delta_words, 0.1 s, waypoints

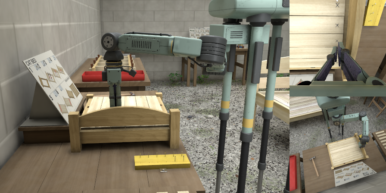R -116 319 1050, 1 100 -3, 8 -3 -100, 2. Base. Camera 489, 0 26 96, 100 1 0

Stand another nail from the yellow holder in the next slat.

R right 1 down 31 away 1 close 2 B500500500
